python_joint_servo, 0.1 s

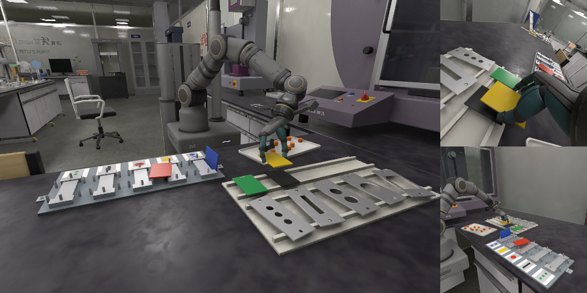R joints -24 39 0 80 135 -69 -37, 569 89 865, 35 -1 -94, -4 -100 0, 35, tips 13 6 104, 12 71 105, 5 36 54. Torso joints 460. Base. Camera 1055 -261 1112, -87 34 -35, 37 93 -1
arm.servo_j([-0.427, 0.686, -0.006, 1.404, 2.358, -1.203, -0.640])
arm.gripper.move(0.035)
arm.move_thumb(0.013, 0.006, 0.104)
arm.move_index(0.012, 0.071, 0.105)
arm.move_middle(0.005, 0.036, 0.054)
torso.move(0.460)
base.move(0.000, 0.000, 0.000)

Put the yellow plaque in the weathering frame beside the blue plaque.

arm.servo_j([-0.344, 0.495, -0.040, 1.712, 2.309, -1.044, -0.636])
arm.gripper.move(0.020)
arm.move_thumb(0.014, 0.021, 0.103)
arm.move_index(0.014, 0.056, 0.104)
arm.move_middle(0.005, 0.037, 0.053)
